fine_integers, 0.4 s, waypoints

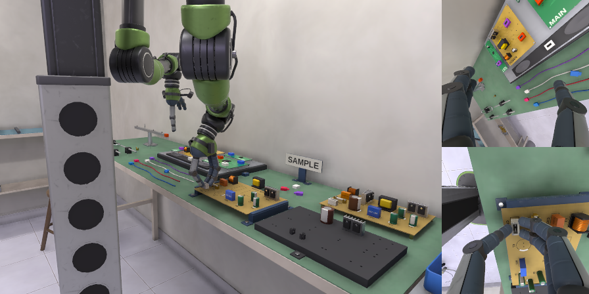R 238 97 52, 4 1 -100, 98 21 4, 9, tips 0 -13 145, 12 13 146, -12 12 147. L 295 492 222, 33 43 -84, -52 -66 -54, 126, tips 0 75 145, 12 -74 147, -12 -74 147. Base. Camera -141 -709 342, 47 86 -19, 88 -47 1
23781,9698,5222,19602,24214,484,906,0,-1334,14474,1152,1338,14615,-1151,1225,14658,29464,49217,22191,-24449,8396,-2463,12610,0,7519,14543,1151,-7408,14653,-1152,-7408,14653,0,0,0

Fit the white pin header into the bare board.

23847,9588,4638,19405,24360,515,0,0,-635,14205,1151,746,14422,-1151,564,14400,29484,49224,22181,-24445,8394,-2464,12610,0,7519,14543,1152,-7410,14652,-1151,-7410,14652,-8,-17,0
